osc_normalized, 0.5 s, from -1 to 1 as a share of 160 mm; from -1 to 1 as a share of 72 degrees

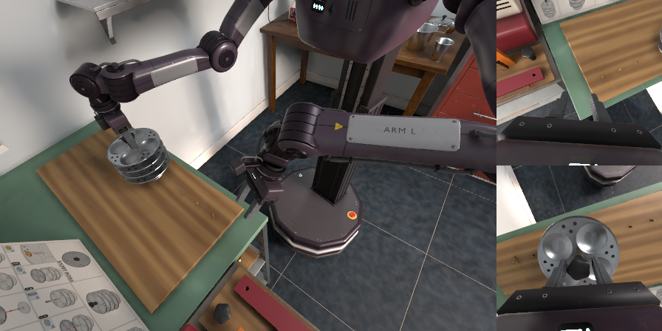R 644 -326 973, 0 0 -100, 0 100 0, 47. L 513 94 947, 48 -14 -86, -28 -96 0, 42. Base. Camera 659 354 1460, -35 -53 -77, -77 63 -9

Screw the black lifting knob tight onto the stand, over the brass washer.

[0.002, 0.000, 0.005, 0.001, -0.003, 0.483, 0.15, 0.000, 0.000, 0.000, 0.000, 0.000, 0.000, 0.23, 0.000, 0.000, 0.000]
